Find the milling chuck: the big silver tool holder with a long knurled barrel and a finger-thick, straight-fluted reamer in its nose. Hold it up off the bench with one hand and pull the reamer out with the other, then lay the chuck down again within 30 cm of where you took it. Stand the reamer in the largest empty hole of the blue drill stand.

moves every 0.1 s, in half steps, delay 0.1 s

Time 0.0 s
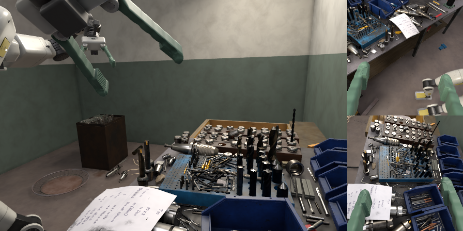C513 R483503342542565563590464476124e382476271 L416500492525563426406497466124e336477584

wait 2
R501502502
R504504507501502502500
R506506510503502505500
R508508515504504507500
R510512517506506510500e524508502
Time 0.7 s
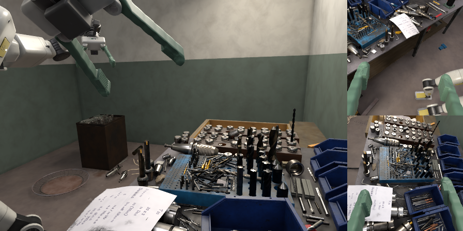C513 R484504343541565564591467475124e385476271 L416500492525563426406497466124e336477584

R513514522505506512500e532506503
R514514526505506514500e537502502
R514516533506508516500e543508503
R517520536506510516500
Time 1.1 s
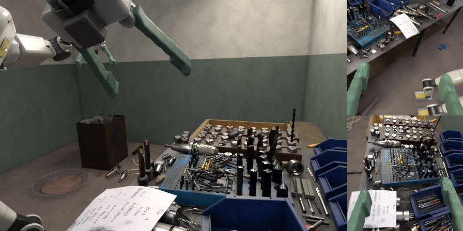C513 R486507348538567564592477469124e392478271 L416499492525563426406497466124e336477584

R518522540505510518500
R517522544507510521500e552502508
R518522548507512521500e554510506
R517524552506514522500e558508514
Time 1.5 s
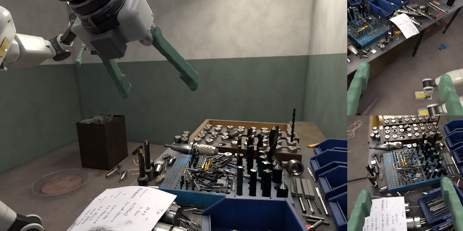C513 R490512357533568565592492461124e403479273 L416499492525563426406497466124e335477584

R516526554504514524500e564504515
R515526558504514524500e565502520
R514526562504516524500e565500522
R512528563501518525500e568498523
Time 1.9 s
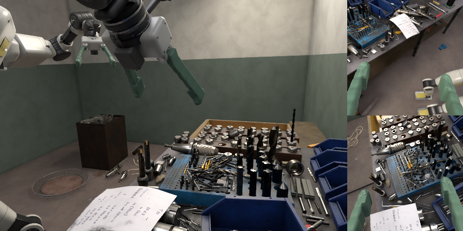C513 R494518370527572564587510452124e418479277 L416500492525563426406497466124e335477584

R511526565500518525500e572494532
R509530567500518525500e572496534
R509526567498520524500
R505526566496522524500
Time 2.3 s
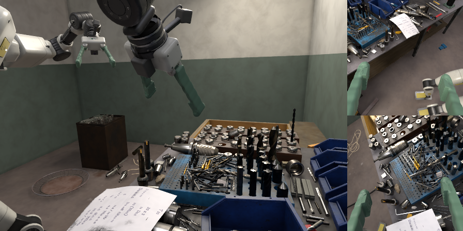C513 R496524384522576561576526440124e433478284 L416500492525563426406497466124e336477584

R503526565496524522500
R503526565497524520500
R501524565495524519500e565480553 Le499500502
R500524562493524519500
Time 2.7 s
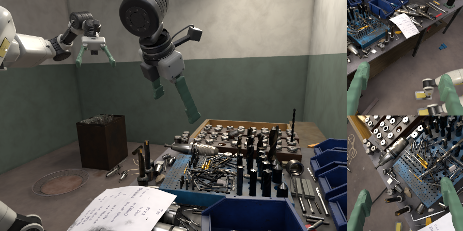C513 R497529398518582555559535428124e448475295 L416500492525563426406497466124e336477584

R500520562491528516500
R498522560491528512500e558472561
R498520553491528510500e551470564
R499518549494528509500e544466566
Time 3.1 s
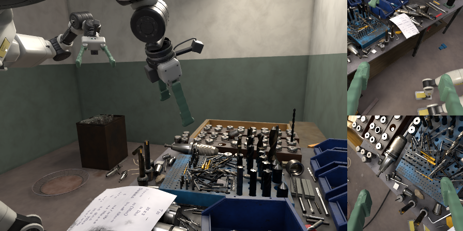C513 R497534411519587546540536415124e460468309 L416500492525563426406497466124e335477584

R500516548494528507500e541468565
R501514544493526504500e538466568
R499514541493526502500e533466569
R502510540494528498500e529466568
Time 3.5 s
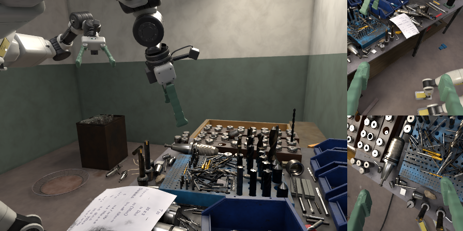C513 R497538422524590535517532407124e468461323 L416500492525563426406497466124e335477584

R503508536497528497500e523466566
R502506532497526497500e520468565
R505504528497524495500e516468564
R505504526498522493500e512468563
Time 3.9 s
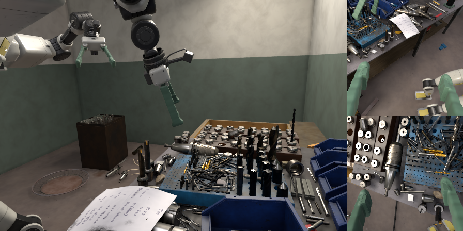C513 R498539429533591527499529404124e473454338 L416500492525563426406497466124e335477584

R506502524500522492500e508468556
R504500522500522492500e506470555
R505498520500520492500e504472555
R507496519502518492500e501476550
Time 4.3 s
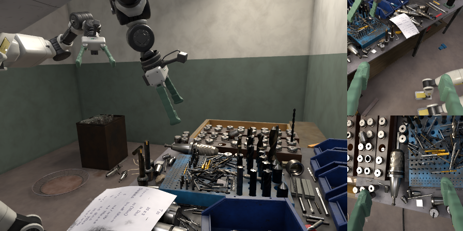C513 R499540434541589522487529405124e474448350 L416500492525563426406497466124e335477584

R507496519503516490500e500478546
R506496516503514490500e497474543
R507494514502512492500e496478538
R505494512502510492500e496480532
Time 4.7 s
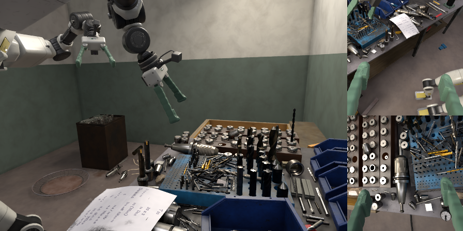C513 R500539437549585518478532408124e474443359 L416500492525563426406497466124e335477584

R506496510504510493500e496486530
R504496509503508495500e497490528
R504496507501506496500e496488522
R503496505501504496500
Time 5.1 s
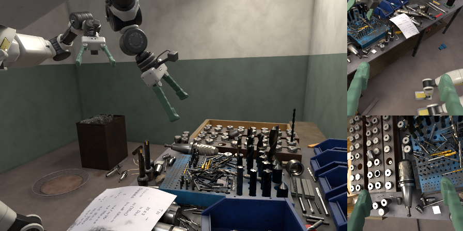C513 R501538440554582516473535410124e473440365 L416500492525563426406497466124e335477584

R501498504501504496500
hold
R502500501
hold
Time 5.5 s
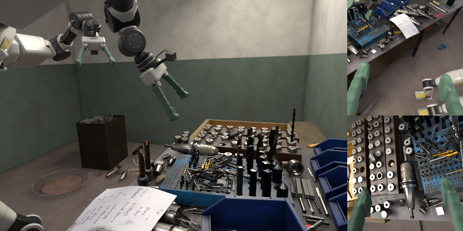C513 R501537440556581516472536411124e473439367 L416500492525563426406497466124e335477584

hold
hold
R503506503500500500476
R509514505499500502460
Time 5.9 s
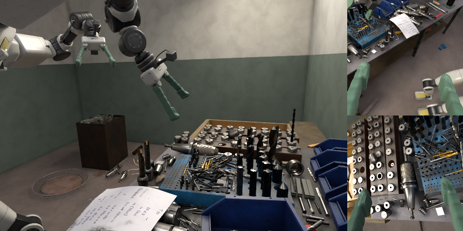C513 R502538441556581516472536411124e473440367 L416500492525563426406497466124e335477584

R517526507499500504460
R524538511498498506460
R531548515498498508460
R535552516498498508460e510530515
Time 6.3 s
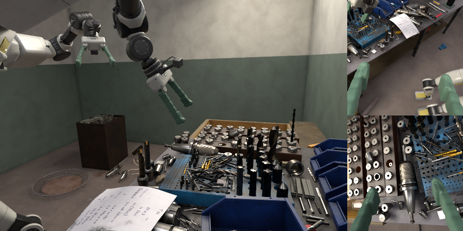C513 R507545443552584515471534410081e475445368 L416500492525563426406497466124e335477584

R533550515498498506466
R529544514497498505500
R522532510
R516522509499498504500
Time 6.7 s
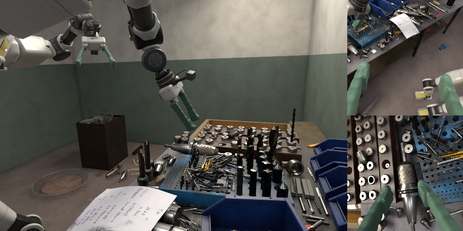C513 R513555446548587513471530409047e477451372 L416500492525563426406497466124e335477584

R507512504
R504504501
R500500500
hold
hold
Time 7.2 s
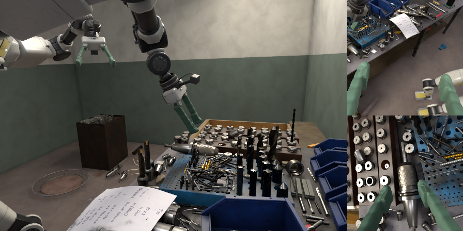C513 R514557446547587514471530409047e477452372 L416500492525563426406497466124e335477584

hold
R505508503499500504497
R511520507495500509495
R520538510491500518500
R527550514487500525500
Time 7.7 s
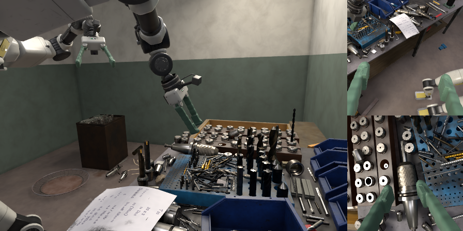C513 R517561447541591510469524408042e478455376 L416499492525563426406497466124e335477584

R529556514486498527500
R525554513489498524500
R518548509493500517500
R511538507495500509500e496524538
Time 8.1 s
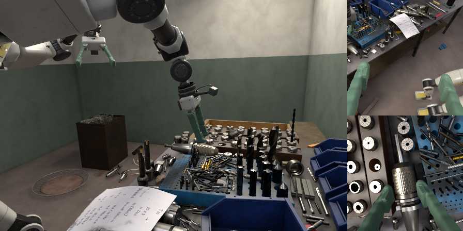C513 R522571450525597503467512406042e478464388 L416500492525563426406497466124e335477584

R503526503
R497514503
R488506505
R477504508
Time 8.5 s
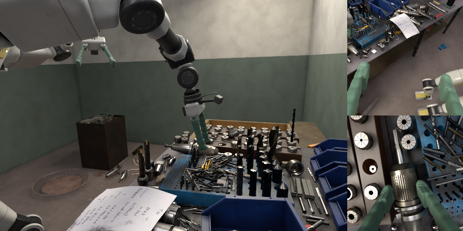C513 R522576451522597502467509406042e477466391 L416499492525563426406497466124e336477584

R468500512
R459500514
R452500516
R452500516
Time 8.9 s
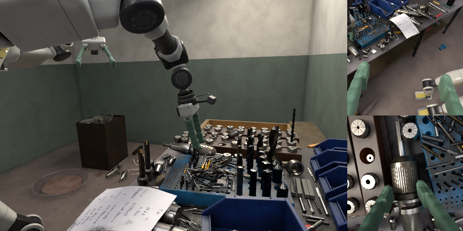C513 R515577453523597502467510406042e477465391 L416500492525563426406497466124e336477584

R455500515500500500497
R457500515499500502509
R458500516
R461500512
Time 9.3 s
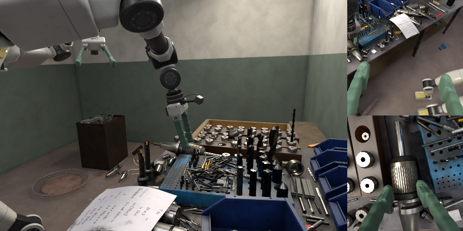C513 R505576457522597502467509406041e477465393 L416500492525563426406497466124e336477584

R471500509500500500500
R479500507
hold
hold
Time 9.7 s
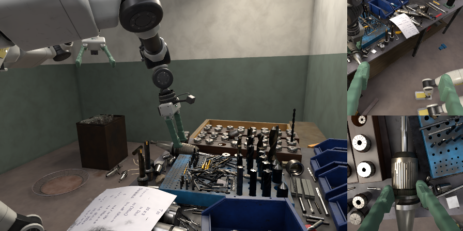C513 R500576459523597502467510406041e476464394 L416500492525563426406497466124e336477584

hold
R503500497
R507498498500500500511e499492502
R512496495500504500500
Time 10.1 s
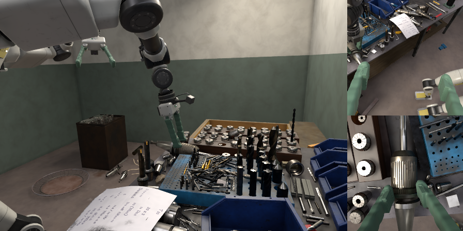C513 R500576458522597502467509406041e476464394 L416500492525563426406497466124e336477584

R514496495502510501516
R512500495502516501500
R509500498504520501500
R504500499502518501500
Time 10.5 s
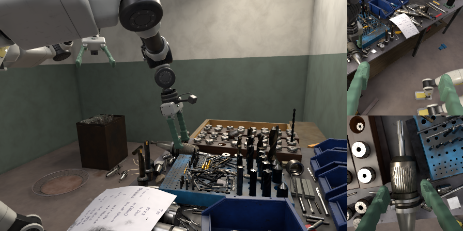C513 R503576457522598501459510410057e476464394 L416500492525563426406497466124e336477584

R502502499502514501500
R501506502
R502512501501502502500
R501520502503500503500
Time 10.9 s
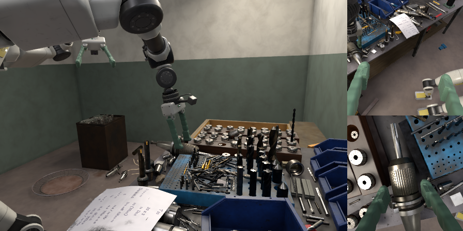C513 R503577458522598501451511414057e476466394 L416500492525563426406497466124e336477584

R501526502506498502500
R501530502506498502500
R499530502505500503500
R499522502
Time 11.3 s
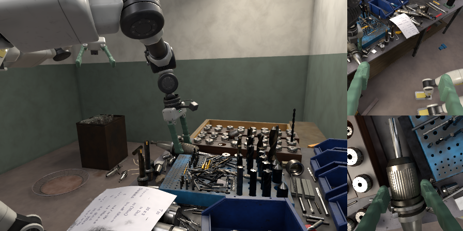C513 R503582458520598505451514414057e478470392 L416499492525563426406497466124e335477584

R499524502501500502500
R499524502
R500524500
hold
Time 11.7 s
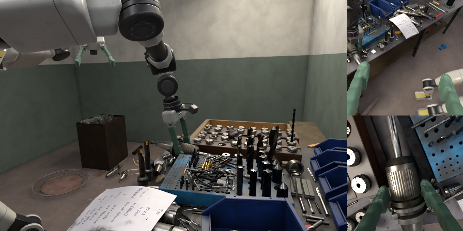C513 R503582458521597508451517414057e478470390 L415499492525563426406497466124e335477584

hold
R500518500495498505497
R500512500495496505500
R501504498495494505500
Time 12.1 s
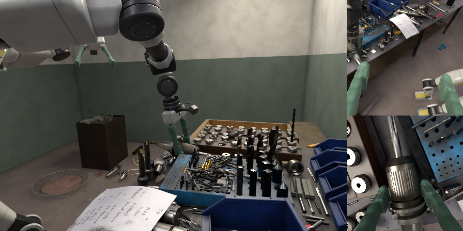C513 R503582458521597508452517414057e478470389 L416499492525563426406497466124e335477584

R499498498
R497498495497496503500
R499500498498498501500
R500504500
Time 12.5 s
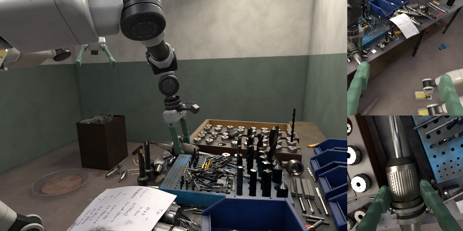C513 R503582458519598508454516412054e478470389 L416500492525563426406497466124e335477584

R500512500
R500516500e498504506
R501518498e498504506
hold
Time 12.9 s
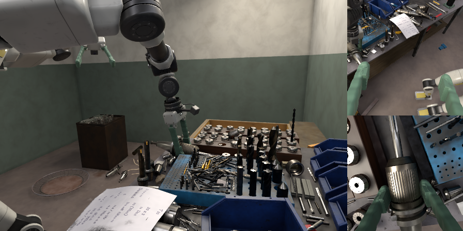C513 R503584458519598508454516413054e478470390 L416499492525563426406497466124e335477584

R501514498
hold
R500504500
hold
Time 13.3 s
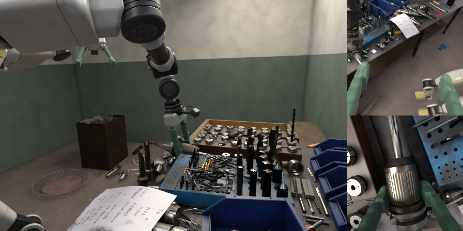C513 R503586458519598507454515412054e478471391 L416500492525563426406497466124e335477584

hold
R500500500500500500460
R500500500500500500460
R500500500500500500460
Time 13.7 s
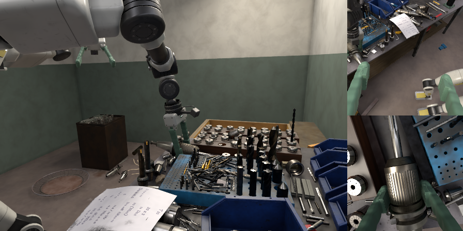C513 R503585458519598507454515412052e478471391 L416500492525563426406497466124e335477584

R498500499500500500490
R498500499500500500490
R498500499500500500490
hold
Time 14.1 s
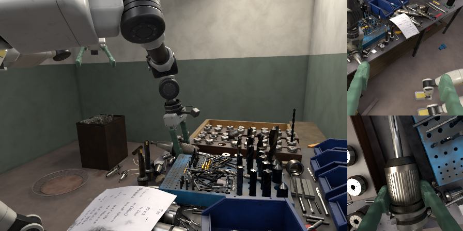C513 R503585458519598507454515412051e478471391 L416500492525563426406497466124e335477584

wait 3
R498500499500500500510
R498500499500500500505
hold
hold
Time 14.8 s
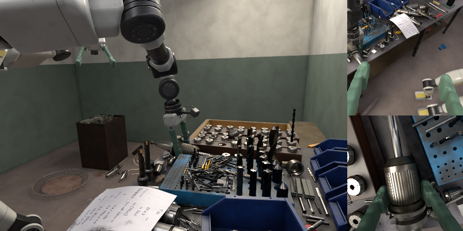C513 R503586458519598507454515412061e478471391 L416499492525563426406497466124e335477584

hold
hold
R502500501
R502504501
hold
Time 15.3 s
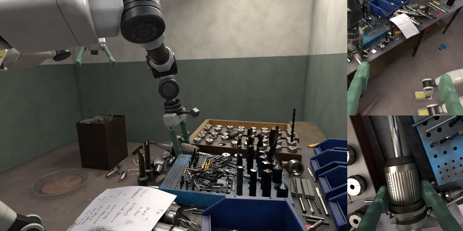C513 R503586458519598507454515412056e478471391 L416499492525563426406497466124e335477584

R502504501
R502502501500500500460
R500502500500500500460
R500502500500500500460
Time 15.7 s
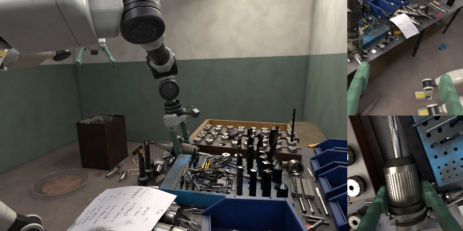C513 R503586458519598507454515412051e478472391 L416500492525563426406497466124e335477584

R500502500500500500490
R500502500500500500490
R500502500500500500490
hold
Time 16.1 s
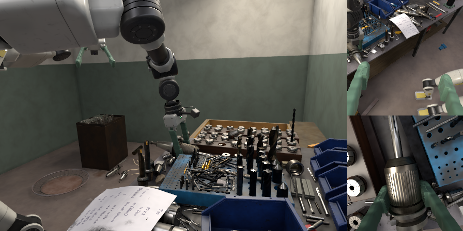C513 R503586458519598507454515412050e478472391 L416500492525563426406497466124e335477584

hold
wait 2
R500498500498500499500
R500492500499500498500 L502500501500498500489
R500480500497500495500 L511500499498494501500
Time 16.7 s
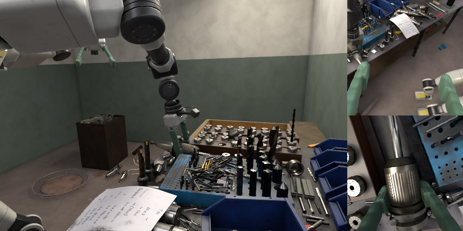C513 R503586458520598507454515412050e478471391 L416500492525563426406497466124e335477584

R500464500496502491500 L520498495497490503480
R499442502497502487500 L534498490495482505500
R497424503500504484500 L547498488494476507490
R494404500502506478500e492442498 L558498487492470508500e519504493
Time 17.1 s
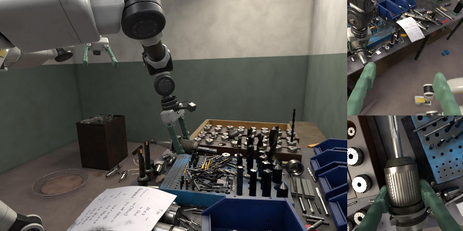C513 R504576458532595504454519413050e477466392 L426499490533561428413491452094e339478582

R492400500505504474500e490438497 L566498487491464510488e535510487
R492402500505502474500e488442499 L568498487491462512500e538516483
R491410502504502476500e486446505 L568496485489464509489
R489424501501496480500e485454508 L568500485491464510500
